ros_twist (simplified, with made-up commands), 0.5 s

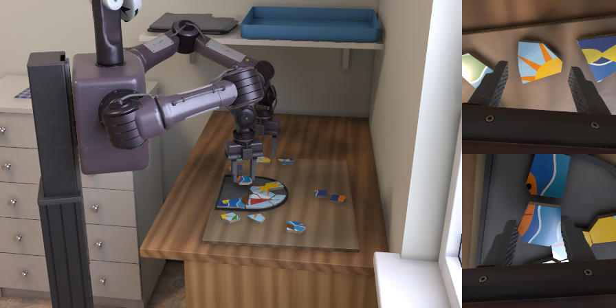R 439 79 53, 0 0 -100, 100 3 0, 47. L 554 265 51, 0 0 -100, 86 -51 0, 67. Base. Camera 11 -1620 883, 20 90 -39, 97 -22 0

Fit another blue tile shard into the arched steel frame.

right_twist: {linear: {x: -0.005, y: 0.006, z: -0.032}, angular: {x: 0.00, y: 0.00, z: -0.02}}
right_gripper: {position: 0.035}
left_twist: {linear: {x: 0.004, y: -0.003, z: -0.037}, angular: {x: 0.00, y: 0.00, z: 0.09}}
left_gripper: {position: 0.067}
cmd_vel: {linear: {x: 0.000, y: 0.000}, angular: {z: 0.000}}
